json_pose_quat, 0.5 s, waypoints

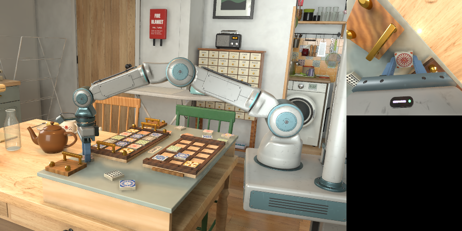R 749 92 127, 0 0 -100, 60 -80 1, 47. Base. Camera 201 1093 556, 21 -95 -23, -97 -23 4
{"arm": {"position": [0.749, 0.092, 0.127], "rotation": [0.003, 0.948, 0.317, 0.002], "gripper": 0.047}, "base": [0.000, 0.000, 0.000]}

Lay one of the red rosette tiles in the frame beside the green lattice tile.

{"arm": {"position": [0.745, 0.089, 0.170], "rotation": [0.003, 0.954, 0.301, 0.001], "gripper": 0.038}}
